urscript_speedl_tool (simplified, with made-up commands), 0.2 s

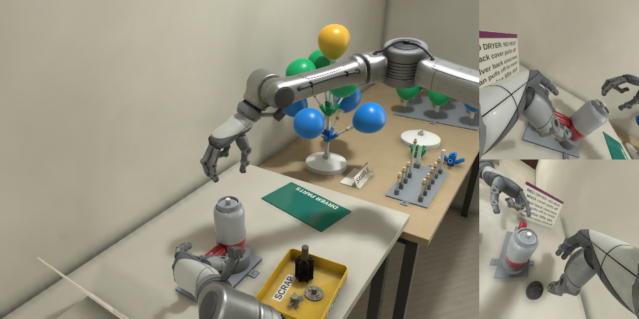R -47 526 938, -2 100 -1, -92 -2 -40, 62, tips 12 12 134, 26 90 136, 7 90 135, -11 44 71. L -88 583 704, 27 34 90, 96 0 -29, 55, tips 11 -2 134, 16 -100 135, 6 -47 80, -11 -44 71. Base. Camera 735, -2 46 89, 100 4 0

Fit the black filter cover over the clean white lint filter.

right: speedl(in_tool([-0.077, -0.036, 0.187, 0.06, 0.00, -0.01]), a=5)
right: rq_move(85)
right: set_thumb([0.000, 0.000, 0.000])
right: set_index([0.000, 0.000, 0.000])
right: set_middle([0.000, 0.000, 0.000])
right: set_ring([0.000, 0.000, 0.000])
left: speedl(in_tool([0.000, 0.000, 0.000, 0.00, 0.00, 0.00]), a=5)
left: rq_move(119)
left: set_thumb([0.000, 0.000, 0.000])
left: set_index([0.000, 0.000, 0.000])
left: set_middle([0.000, 0.000, 0.000])
left: set_ring([0.000, 0.000, 0.000])
set_base([0.000, 0.000, 0.00])
